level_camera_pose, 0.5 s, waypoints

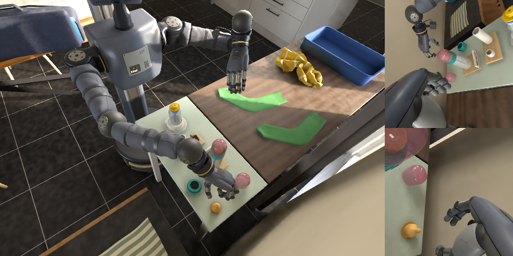R 121 689 193, 0 90 -44, 100 1 3, 44, tips 15 17 124, 23 77 125, 6 76 125, -10 40 66, -22 39 60. L 203 574 608, 32 94 -14, 40 0 92, 73, tips 15 -3 124, 21 -90 126, 4 -91 125, -12 -91 122, -28 -93 108. Base. Camera 825, 4 83 56, 100 -5 0
R530672298500590456600501503044t500500500i500500500m500500500r500500500l500500500 L551643402532594486540500592073t500500500i500500500m500500500r500500500l500500500 B500500500

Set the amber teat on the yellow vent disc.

R532692296500589455600500501044
